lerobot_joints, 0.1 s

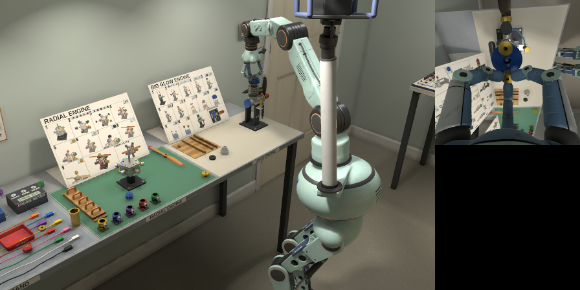R joints 39 34 64 1 73 -167, 462 -386 1071, -1 -7 -100, -62 78 -5, 14, tips 0 -15 132, 14 7 133, -12 8 132. Torso joints 268. Base. Camera -341 1642 1871, 38 -79 -48, -90 -44 2
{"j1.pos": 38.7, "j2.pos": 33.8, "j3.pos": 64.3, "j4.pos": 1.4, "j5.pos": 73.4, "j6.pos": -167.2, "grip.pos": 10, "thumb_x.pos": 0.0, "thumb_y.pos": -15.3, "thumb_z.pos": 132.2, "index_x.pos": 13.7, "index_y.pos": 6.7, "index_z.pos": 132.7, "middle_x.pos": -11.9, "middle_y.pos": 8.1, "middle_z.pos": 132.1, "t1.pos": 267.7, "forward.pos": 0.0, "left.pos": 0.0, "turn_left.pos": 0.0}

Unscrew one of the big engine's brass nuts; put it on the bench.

{"j1.pos": 38.8, "j2.pos": 33.8, "j3.pos": 64.6, "j4.pos": 1.2, "j5.pos": 72.9, "j6.pos": -154.1, "grip.pos": 14, "thumb_x.pos": 0.0, "thumb_y.pos": -19.3, "thumb_z.pos": 132.2, "index_x.pos": 17.8, "index_y.pos": 9.2, "index_z.pos": 132.6, "middle_x.pos": -15.0, "middle_y.pos": 9.7, "middle_z.pos": 132.1, "t1.pos": 267.7, "forward.pos": 0.0, "left.pos": 0.0, "turn_left.pos": 0.0}
